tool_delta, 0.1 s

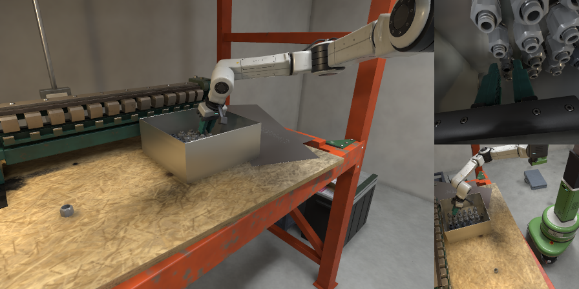R -44 333 980, -28 87 41, -83 0 -56, 21. Camera 393, 0 38 93, 100 0 0

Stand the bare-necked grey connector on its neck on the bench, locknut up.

R506500512
